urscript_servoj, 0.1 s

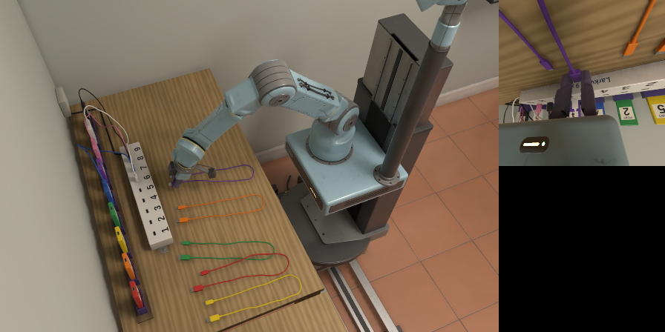R joints -19 39 -26 110 40 20 -38, 611 -15 42, 35 -7 -93, 15 99 -1, 15. Torso joints 456. Base. Camera 727 872 1303, -23 -55 -80, -93 38 0
servoj([-0.3299, 0.6863, -0.4618, 1.9204, 0.7037, 0.3516, -0.6569])
rq_move(203)
set_torso([0.456])
set_base([0.000, 0.000, 0.0000])

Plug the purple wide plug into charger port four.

servoj([-0.3324, 0.6138, -0.4522, 1.9276, 0.5936, 0.3229, -0.7695])
rq_move(255)
